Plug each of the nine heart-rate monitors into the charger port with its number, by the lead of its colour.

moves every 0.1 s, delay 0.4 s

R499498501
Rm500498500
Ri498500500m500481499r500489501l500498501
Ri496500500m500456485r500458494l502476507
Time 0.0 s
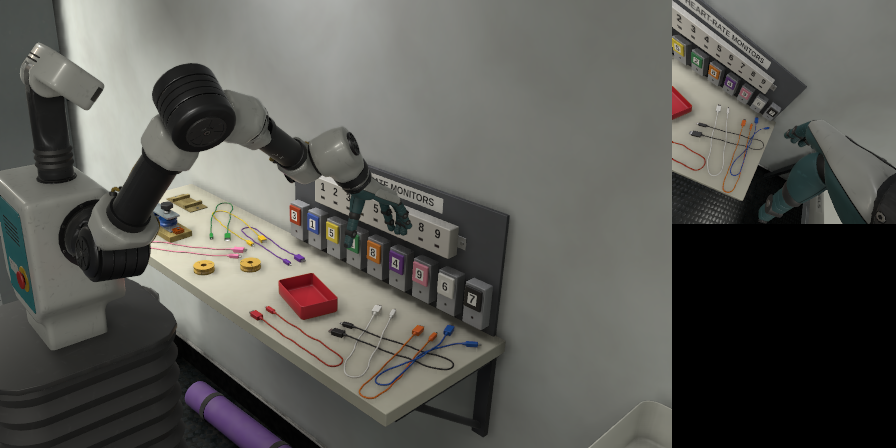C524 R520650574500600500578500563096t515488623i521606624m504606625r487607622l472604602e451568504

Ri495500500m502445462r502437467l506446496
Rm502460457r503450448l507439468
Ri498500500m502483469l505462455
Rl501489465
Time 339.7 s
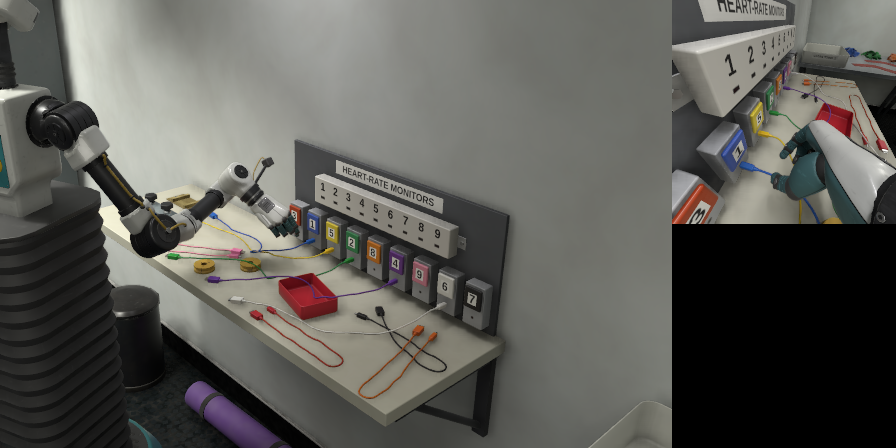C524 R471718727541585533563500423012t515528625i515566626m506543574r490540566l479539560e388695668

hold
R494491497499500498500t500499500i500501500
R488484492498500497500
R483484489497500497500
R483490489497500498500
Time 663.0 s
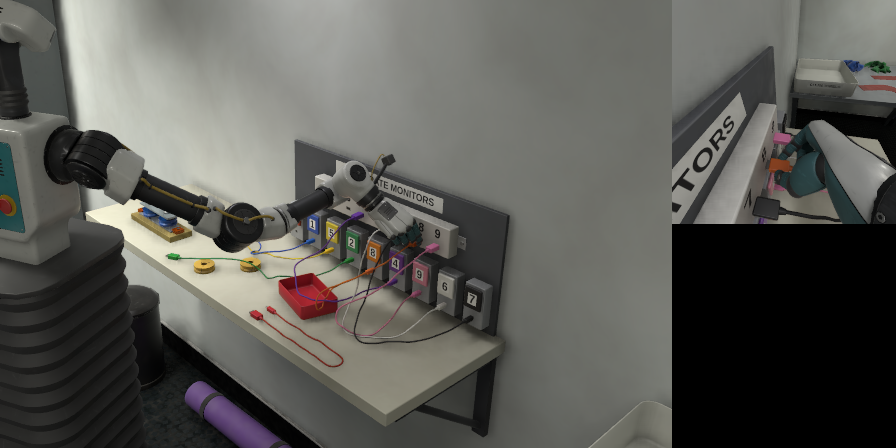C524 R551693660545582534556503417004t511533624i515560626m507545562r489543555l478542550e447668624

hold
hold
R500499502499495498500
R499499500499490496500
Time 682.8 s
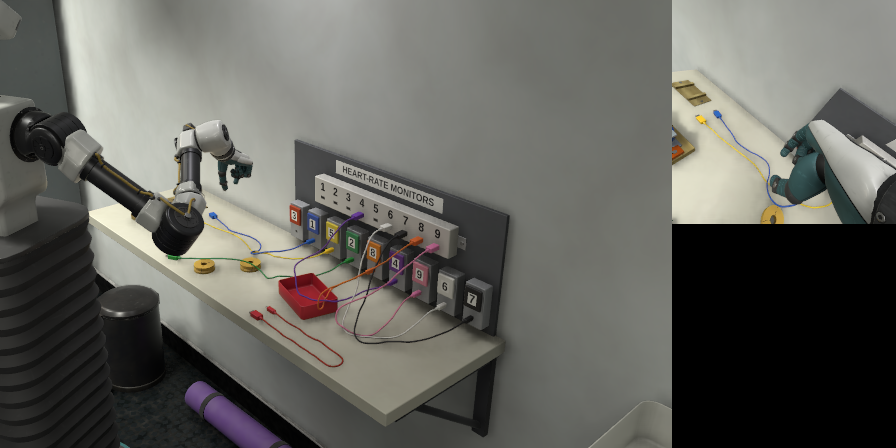C524 R427685736487597518555492583018t515524624i515570626m507543574r490541566l479539559e411674633

hold
hold
hold
hold
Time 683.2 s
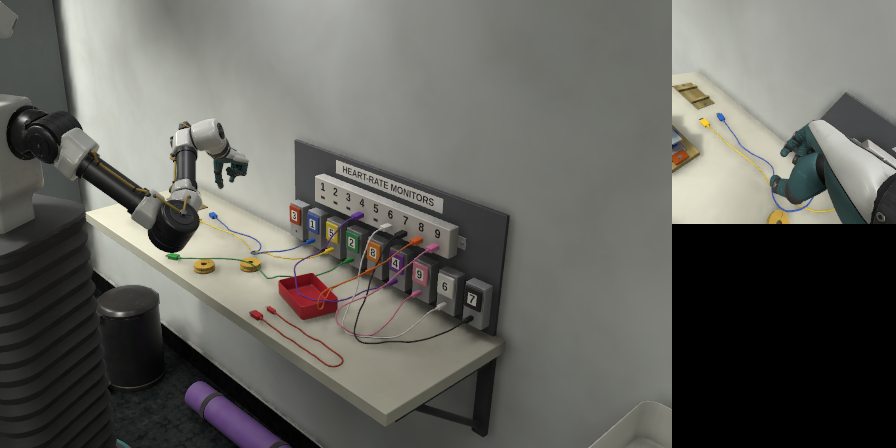C524 R425685737487597518555492583018t515524624i515570626m507543574r490541566l479539559e409674635

hold
hold
R492508503501497502500
R483518508501493504500
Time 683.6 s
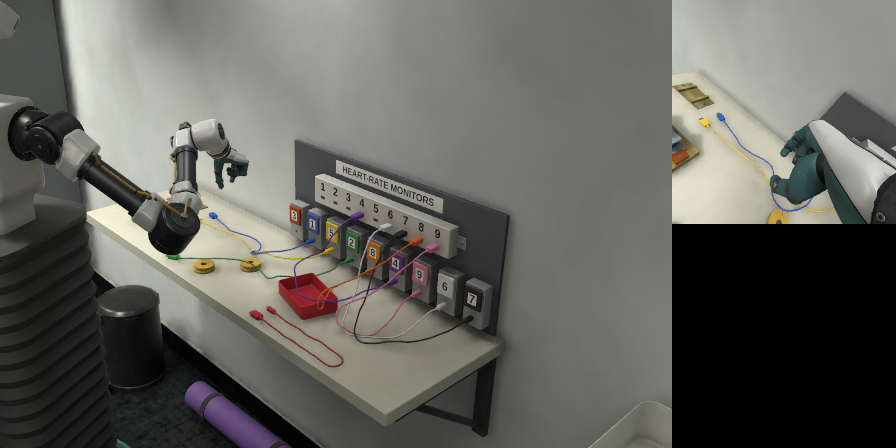C524 R425685738487597518555492583018t515524624i515570626m507543574r490541566l479539559e408675636

R474528511502490506500
R470532513502488507500
R469537513503488508500
R470539512503490509500
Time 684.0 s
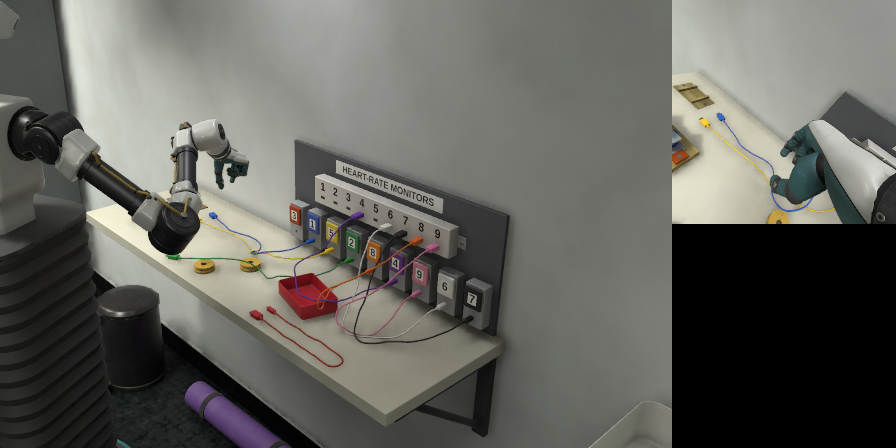C524 R425686738486597519554492584018t515524624i515570626m507543574r490541566l479539559e408676636

R472540511503493510500
R474541511503495511500
R476541510502498511500
R479539508500500510500
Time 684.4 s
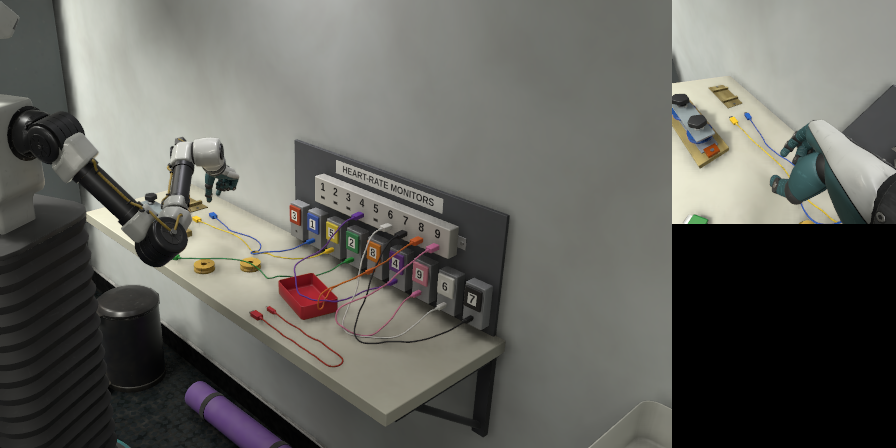C524 R413699743474595518541494591018t515524624i515570626m507543574r490541566l479539559e398687640

R484532506499501508500
R489523505499502506500
R494512503
R497503501500501501500
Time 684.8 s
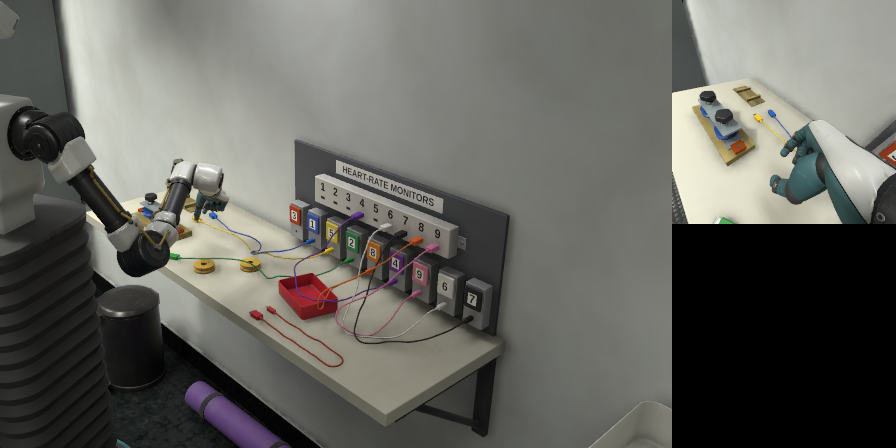C524 R404713747460590519534495594018t515524624i515570626m507543574r490541566l479539559e385696643

R499499500
hold
hold
hold
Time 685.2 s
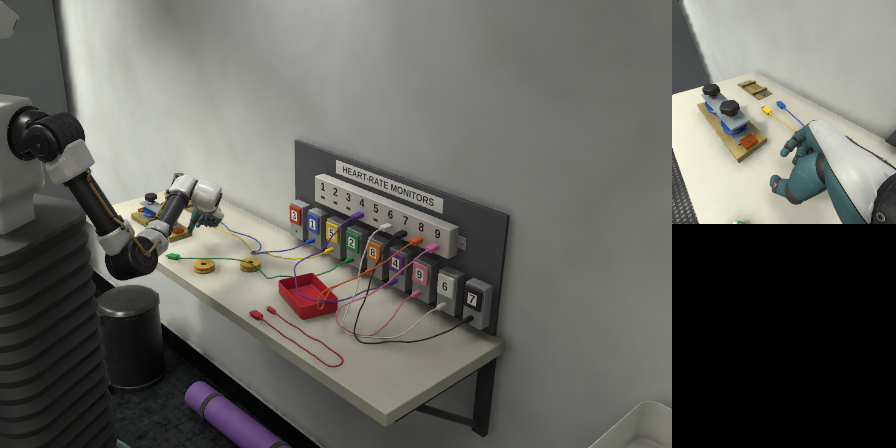C524 R397726749451585519536500593018t515524624i515570626m507543574r490541566l479539559e378700646

hold
R499498500
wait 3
R493502490
R486506480
R480510471
R478511469
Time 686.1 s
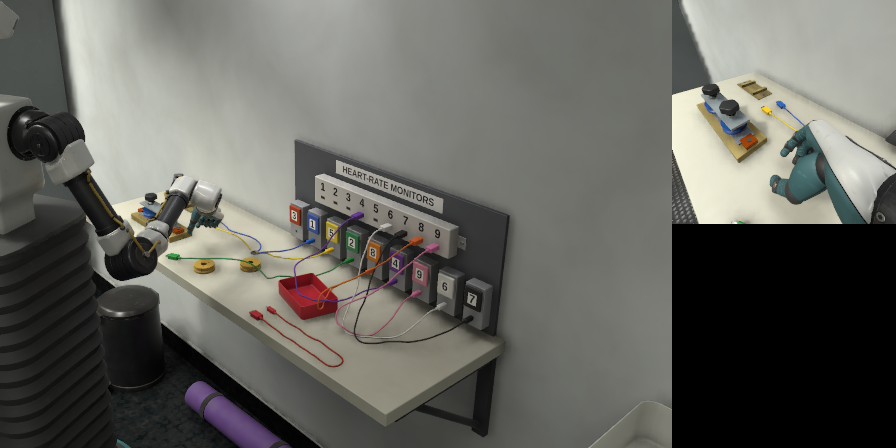C524 R397726749451585520537500593018t515524624i515570626m507543574r490541566l479539559e378700645

R478513470
R480515473
R486517482
R493517492
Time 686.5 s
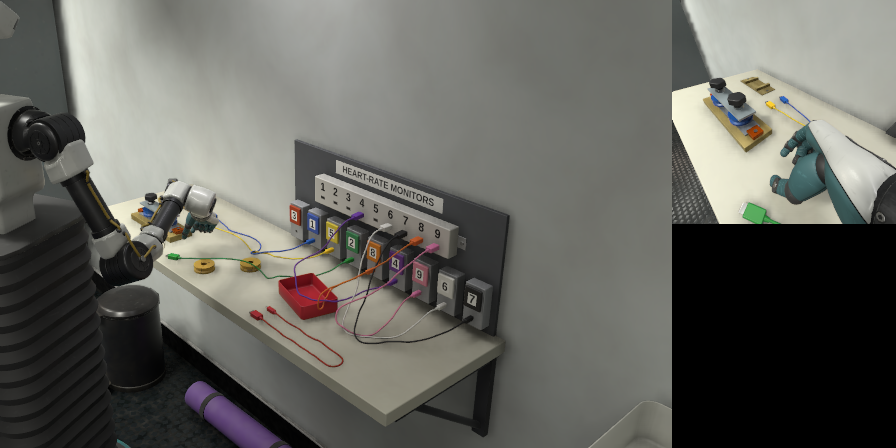C524 R393728743451585520537500593018t515524624i515570626m507543574r490541566l479539559e377700637

R498516499
R499514500
R499508501
hold
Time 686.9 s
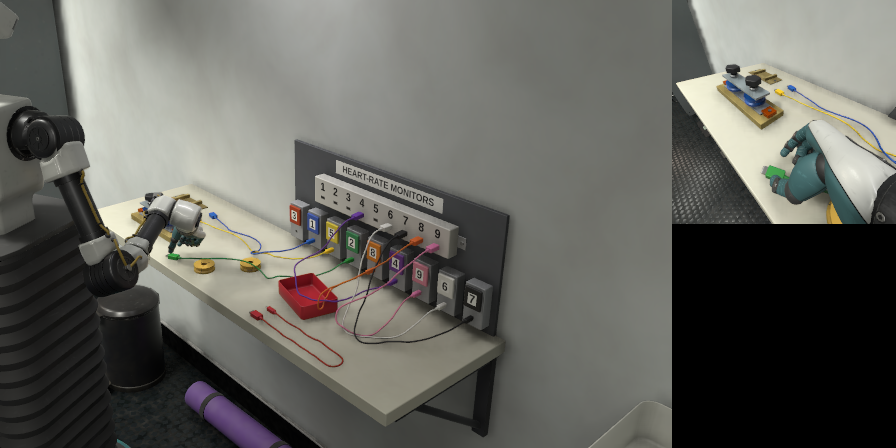C524 R386735732451585520537499593018t515524624i515570626m507543574r490541566l479539559e371699625

R499499501
hold
hold
hold
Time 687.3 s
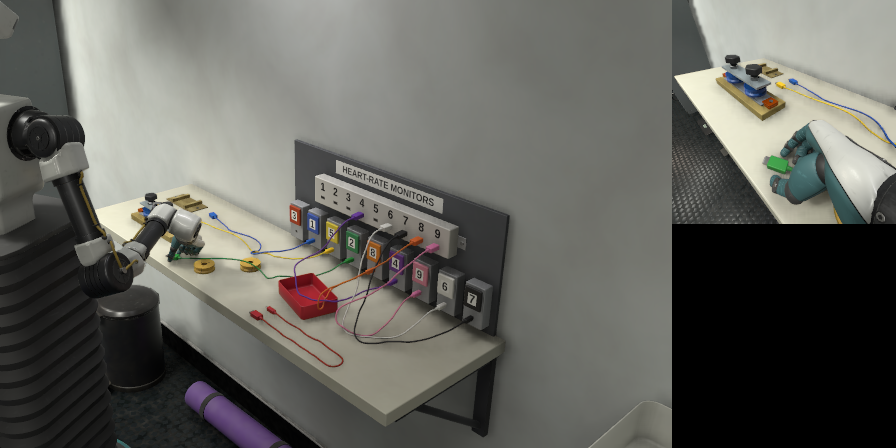C524 R385740731451585520537500593018t515524624i515570626m507543574r490541566l479539559e369700625

Rt500499501
R500500501
hold
R499500501
Rt499499500
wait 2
Rt499506500i500495500
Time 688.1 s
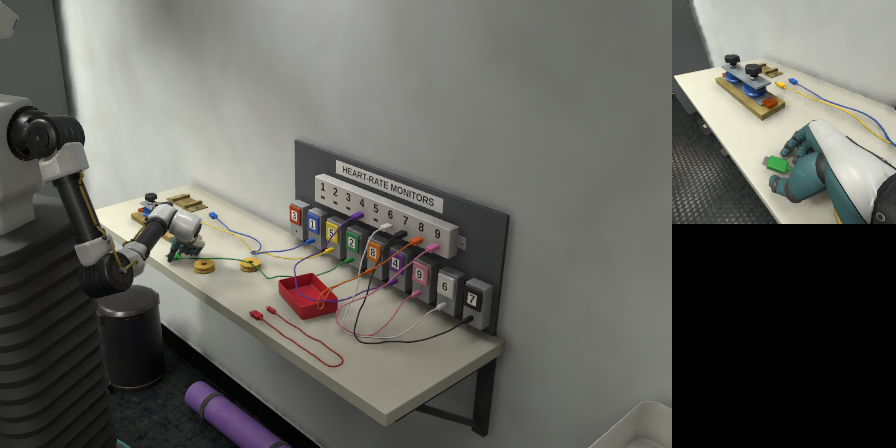C524 R385740731451585520537500593018t516524625i515570626m507543574r490541566l479539559e369700625

hold
Rt499507500i500494500
Rt499506500i500494500
Rt499506499i500494500
Rt499507499i501494500
Rt499507498i501493498
Rt501519494i503482493m500500498r500500498l500500498
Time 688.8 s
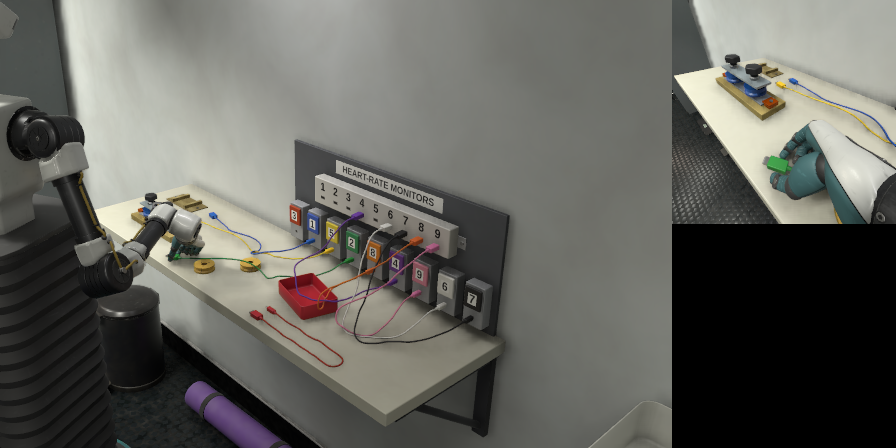C524 R385740731451585520537500593011t516528625i515565626m507543574r490541566l479539559e369700625

Rt502530487i505472486m500500497r500500497
Rt503533485i506470485m500500497l501500497
Rt502530487i505473487m500500497r500500497
Rt501521492i503480492m500500497r500500497l501500498
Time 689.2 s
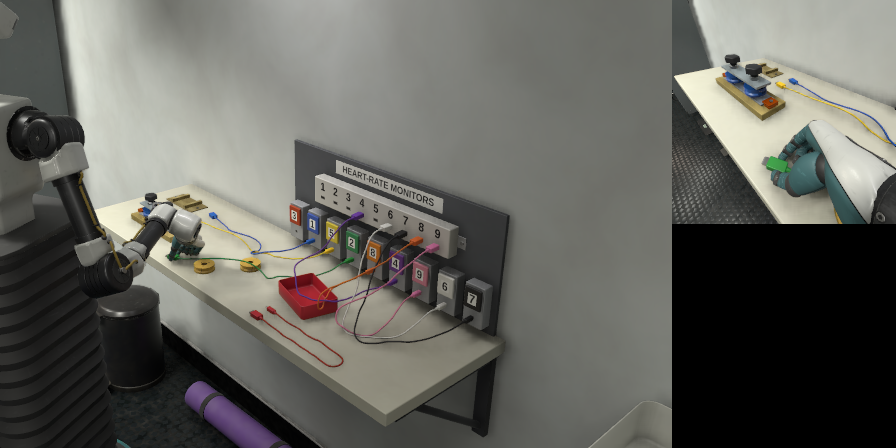C524 R385740731451585520537500593006t516531625i516561626m507543574r490541566l479539559e369700625

Rt500514495i502486495m500500497l500500498
Rm500500497r500500497l500500498
Rt500515495m500500497l500500498
Rm500500497r500501497l500501498
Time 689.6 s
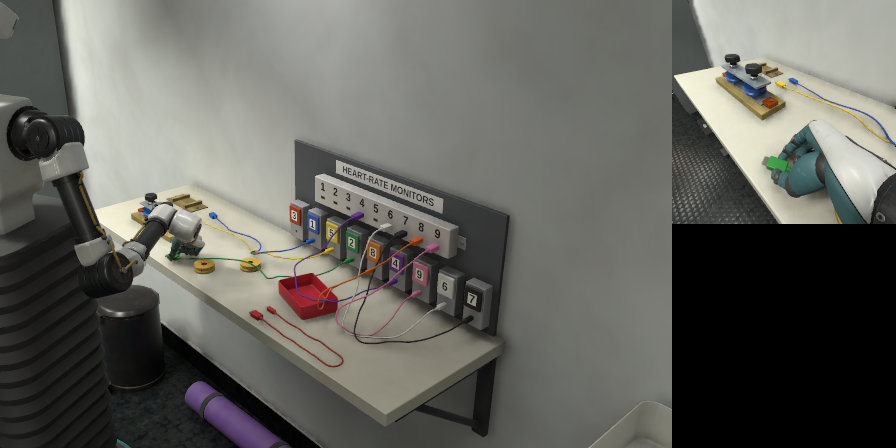C524 R385740731451585520537500593004t516533624i516560625m507544571r490540563l479539556e369700625

hold
Rm500500497r499501498l500501498
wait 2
R503486500500499497500m500501499r500501499l500501499
R508472499501497493500
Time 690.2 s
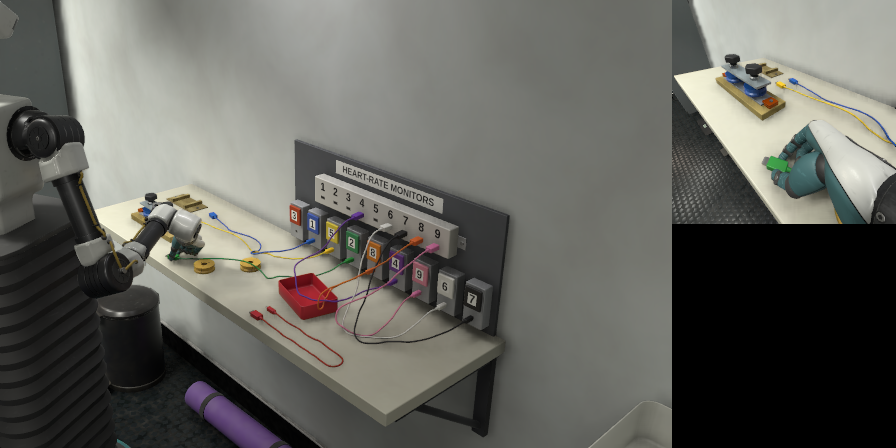C524 R385740731451585520537500593005t516532624i515561625m507544566r491541558l479540553e369700625

R515457498500496489500
R520452496498497486500
R526449495496500484500t502517495i503483494r500501500
R530451494494503484500
R533457493493507485500t502520493i503480492
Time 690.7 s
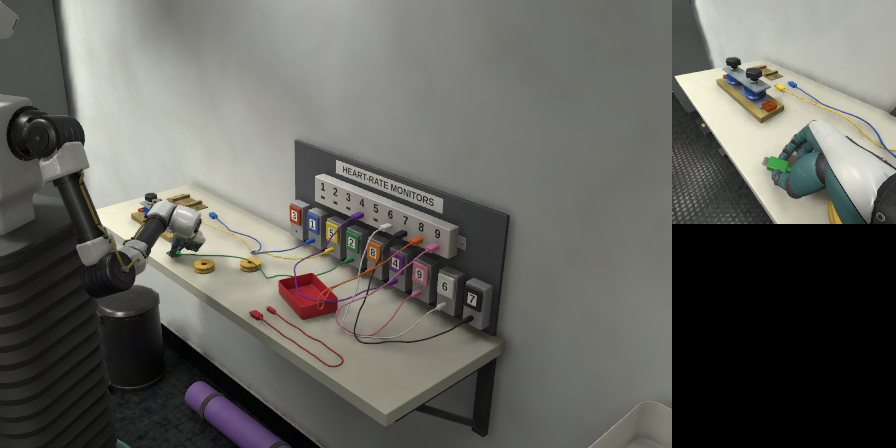C524 R387736731454587519535498594006t516532624i515561625m507545563r490542556l478542551e372699624

R534461493493511485500t502523492i504477491
R534467492494515487500t503526490i505475489
R533471493495517489500t503529488i505472487
R532476493497518491500t504532486i506469485
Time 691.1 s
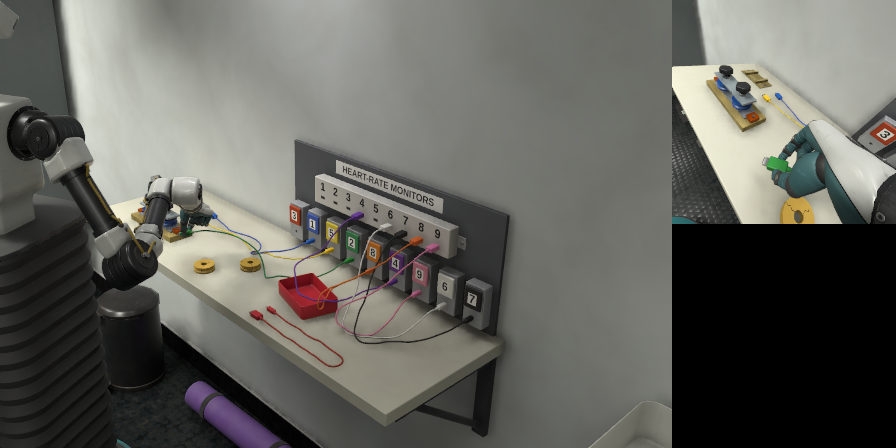C524 R398717728473595514534496594006t516532624i516561625m507545563r490543556l478542551e387690622

R531479493498519493500
R530482493499519494500t503528488i505472487
R529483494500520495500t503525490i505475489
R528486495501520496500t503527489i505473488
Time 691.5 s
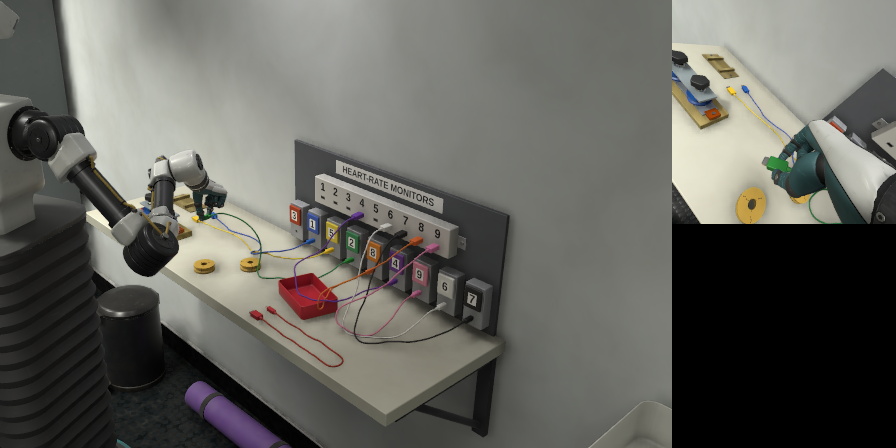C524 R413704725492599509550496586005t516533624i516560625m507545563r490543556l478542551e398681622

R527488495502521497500t503524491i505476490
R526488495503521498500t502522492i504478491
R525489494504520498500t502517494i503482493r499501499
R525490494505520498500t502516495i503484494
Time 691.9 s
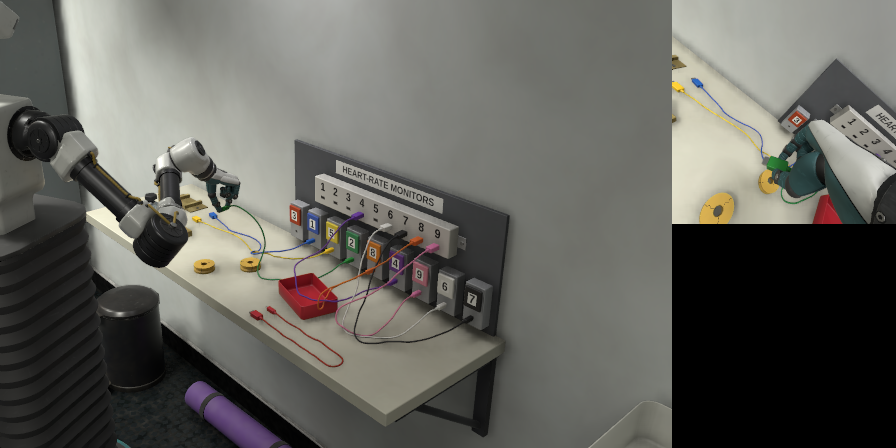C524 R426696721503600508571492570005t516533624i515561625m507545563r490543556l478542551e403676623

R524492495505520499500t501514496i502485495
R523493496506520500500
R522493496506519499500t501515495
R523493495506519499500
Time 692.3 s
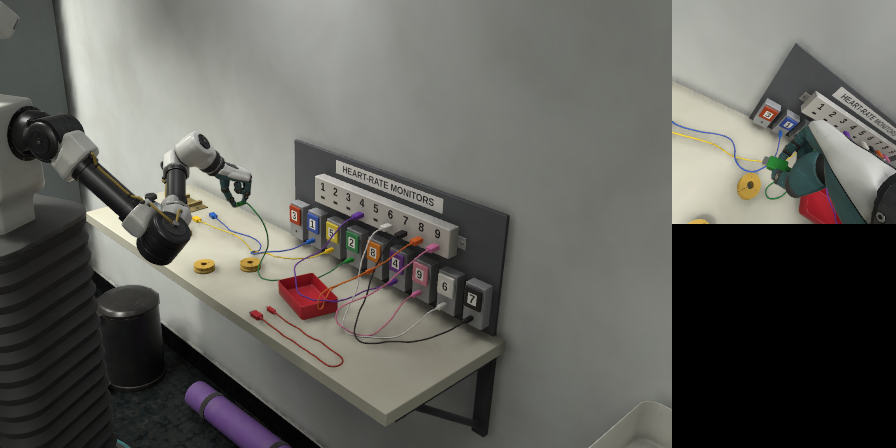C524 R437692719508599511587488547005t516533624i515561625m507545563r490543556l478542551e404676626

R522494495506519499500
R523495496507519499500
R522496496508519499500
R523496496508519499500
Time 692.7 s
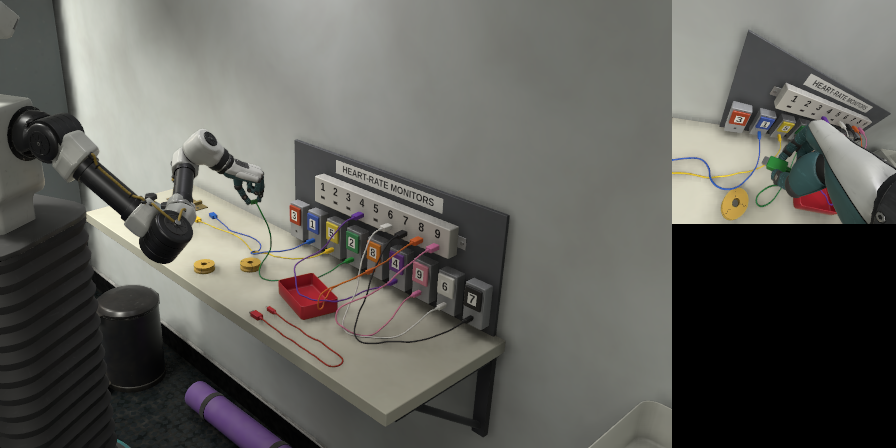C524 R447689717513598516597484520006t516532625i515561625m507545563r489543555l478542551e405677630

R522496496508519499500
R523498496508519500500
R523499496509519500500
R524499497509519499500
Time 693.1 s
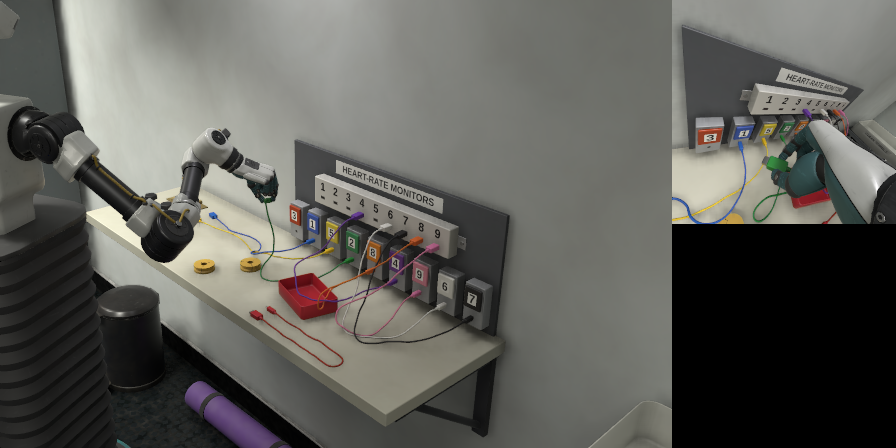C524 R457688715518596522598483493006t516532624i515561626m507545563r489543555l478542551e404679635

R524499497509518499500
R525501497509518499500
R527503497509518499500
R529506499510518499500
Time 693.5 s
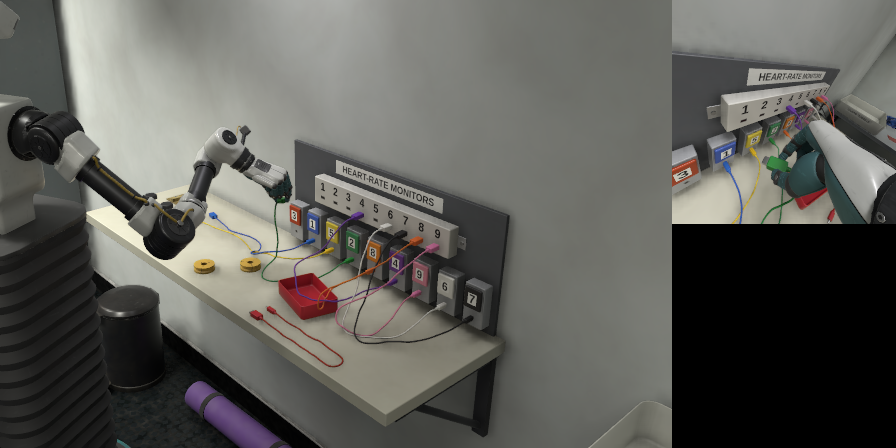C524 R466687713524593526594485469006t516532624i515561626m507545563r489543555l478542551e404681641

R530508500510517500500
R526510501508513501500t501516495i503483494
R522510502507509501500t502520493i504480492
R512506502504505500500t502523492i504477490
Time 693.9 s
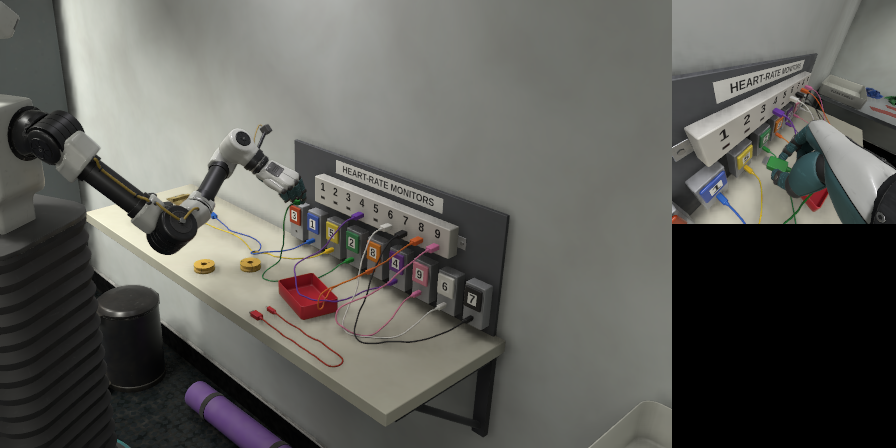C524 R478688712533589531581490442006t516532624i515561626m507545563r489543555l478542551e404681648

Rt502526490i504474488
Rt502518494i503482493
Rt501515496i502486495
Ri501485495
